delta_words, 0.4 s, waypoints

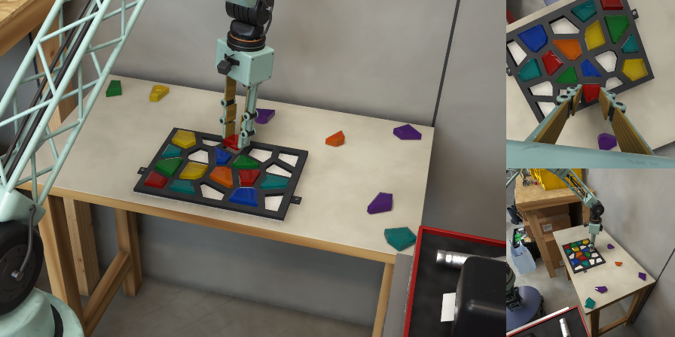R -18 1027 1513, -8 99 -8, -68 0 73, 44. Camera 1935, 1 60 80, 100 -2 0

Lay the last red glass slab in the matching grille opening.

R left 1 down 3 tipaway 0 close 13
